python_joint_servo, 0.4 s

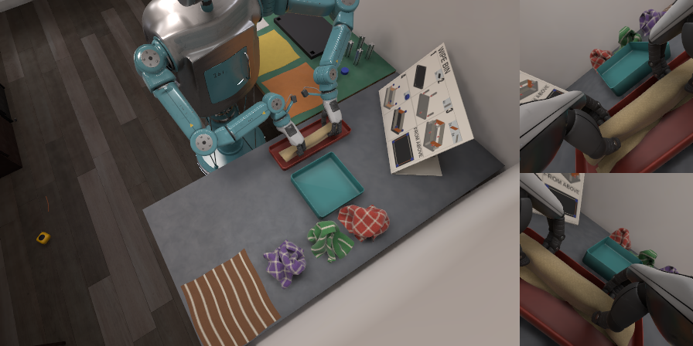R joints 64 7 -78 98 16 -93 91, 501 51 799, 4 14 -99, 99 -16 2, 29, tips 15 25 124, 22 69 126, 4 69 126. L joints 90 55 -104 115 37 -50 75, 524 200 802, 0 -10 -99, -99 14 -1, 28, tips 15 -26 124, 22 -70 125, 4 -70 125. Torso joints 234. Base. Camera 889 -411 1781, -36 25 -90, 64 76 -5
right.servo_j([1.117, 0.117, -1.358, 1.710, 0.271, -1.626, 1.588])
right.gripper.move(0.029)
right.move_thumb(0.015, 0.025, 0.124)
right.move_index(0.022, 0.069, 0.126)
right.move_middle(0.004, 0.069, 0.126)
left.servo_j([1.569, 0.959, -1.817, 2.003, 0.653, -0.874, 1.315])
left.gripper.move(0.028)
left.move_thumb(0.015, -0.026, 0.124)
left.move_index(0.022, -0.070, 0.125)
left.move_middle(0.004, -0.070, 0.125)
torso.move(0.234)
base.move(0.000, 0.000, 0.000)

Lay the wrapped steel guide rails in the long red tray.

right.servo_j([1.099, 0.117, -1.363, 1.693, 0.266, -1.607, 1.589])
right.gripper.move(0.014)
right.move_thumb(0.018, 0.056, 0.113)
right.move_index(0.021, 0.047, 0.119)
right.move_middle(0.004, 0.059, 0.122)
left.servo_j([1.545, 0.949, -1.820, 1.987, 0.640, -0.869, 1.320])
left.gripper.move(0.014)
left.move_thumb(0.018, -0.054, 0.114)
left.move_index(0.021, -0.050, 0.119)
left.move_middle(0.004, -0.062, 0.122)
